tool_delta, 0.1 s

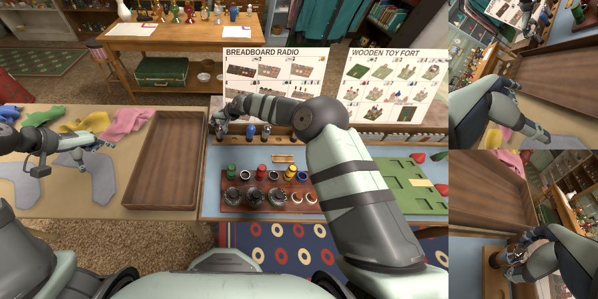R -15 544 517, 0 100 0, -70 0 71, 51, tips 13 7 104, 20 71 106, 6 71 105, -8 34 55. L -369 421 280, 0 100 0, -52 0 -86, 61, tips 12 11 103, 13 -89 104, 5 -36 62, -9 -34 55. Base. Camera 1396, 1 81 59, 100 -1 0

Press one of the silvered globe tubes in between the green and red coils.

R501500502500500500501t500500500i500500500m500500500r500500500 L500500500500500500501t500500500i500499500m500500500r500500500 B500500500
